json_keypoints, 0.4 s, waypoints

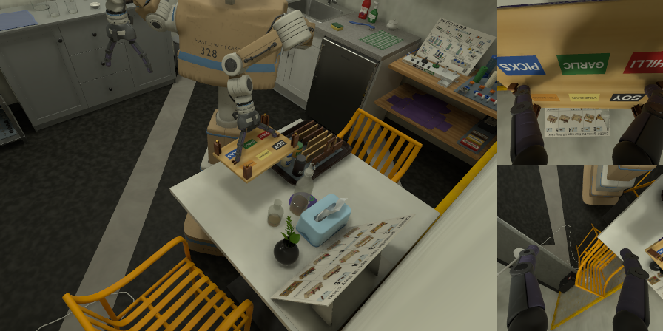R 337 -280 1406, 0 0 -100, 0 100 0, 126, tips 0 -74 146, 0 74 147. L 411 186 1187, 28 34 -90, -78 63 0, 126, tips 0 99 128, 0 -88 141. Base. Camera 1228 248 1947, -69 -7 -72, -17 98 6
{"right": {"points": [336.5, -280.2, 1525.7, 337.0, -352.9, 1405.4, 337.0, -206.8, 1405.9], "thumb": [0.0, -74.4, 146.1], "index": [0.0, 73.7, 146.7]}, "left": {"points": [377.8, 145.3, 1294.8, 354.2, 232.3, 1187.0, 467.7, 140.3, 1186.9], "thumb": [0.0, 99.4, 127.6], "index": [0.0, -87.7, 140.8]}, "base": [0.0, 0.0, 0.000]}

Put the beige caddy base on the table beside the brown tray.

{"right": {"points": [336.1, -280.5, 1525.7, 336.6, -353.2, 1405.5, 336.6, -207.1, 1405.9], "index": [0.0, 73.6, 146.8]}, "left": {"points": [373.3, 127.6, 1206.9, 350.2, 214.0, 1098.5, 463.6, 122.0, 1099.5], "thumb": [0.0, 120.8, 103.8], "index": [0.0, -112.8, 111.8]}, "base": [-0.1, 0.1, 0.000]}
